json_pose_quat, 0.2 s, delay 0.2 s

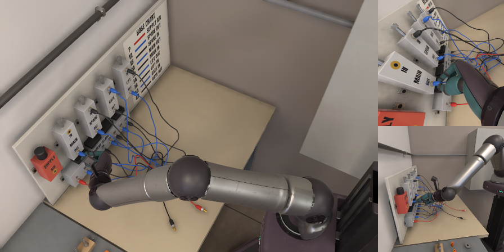R 763 -55 191, 89 -25 -39, -35 -92 -20, 0, tips 9 41 124, 15 59 127, 6 44 69, -10 41 60, -22 40 55. Base. Camera 245 507 1280, 16 -57 -80, -96 -27 0
{"arm": {"position": [0.763, -0.055, 0.191], "rotation": [0.014, 0.809, -0.205, 0.551], "gripper": 0.000, "thumb": [0.009, 0.041, 0.124], "index": [0.015, 0.059, 0.127], "middle": [0.006, 0.044, 0.069], "ring": [-0.010, 0.041, 0.060], "little": [-0.022, 0.040, 0.055]}, "base": [0.000, 0.000, 0.000]}

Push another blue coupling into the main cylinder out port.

{"arm": {"position": [0.764, -0.055, 0.191], "rotation": [0.010, 0.808, -0.201, 0.554], "thumb": [0.015, 0.047, 0.123], "index": [0.017, 0.047, 0.124], "ring": [-0.010, 0.041, 0.062], "little": [-0.021, 0.040, 0.055]}}
